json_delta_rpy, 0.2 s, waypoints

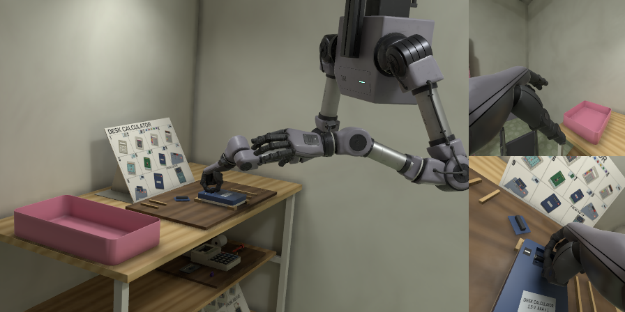R 413 -410 823, 2 -1 -100, 57 -82 1, 0, tips 15 40 107, 21 50 109, 5 44 65, -12 41 57, -27 39 53. L 436 250 1125, 61 -53 -59, -79 -34 -52, 96, tips 15 12 123, 26 -105 124, 5 -106 125, -16 -106 122, -40 -102 103. Base. Camera 955 1629 1433, -29 -93 -21, -96 28 7

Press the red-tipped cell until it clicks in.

{"right": {"position": {"x": 0.0, "y": 0.0, "z": 5.0}, "rotation": {"roll": 0.2, "pitch": 1.1, "yaw": -0.1}, "thumb": {"thumb_x": 1.0, "thumb_y": -5.0, "thumb_z": 1.0}, "index": {"index_x": 1.0, "index_y": 7.0, "index_z": 0.0}, "middle": {"middle_x": 0.0, "middle_y": 0.0, "middle_z": 6.0}, "ring": {"ring_x": 0.0, "ring_y": -1.0, "ring_z": 5.0}, "little": {"little_x": 0.0, "little_y": -1.0, "little_z": 4.0}}, "left": {"position": {"x": -0.1, "y": 0.7, "z": 0.5}}, "base": {"forward": 0.0, "left": 0.1, "turn_left": 0.0}}
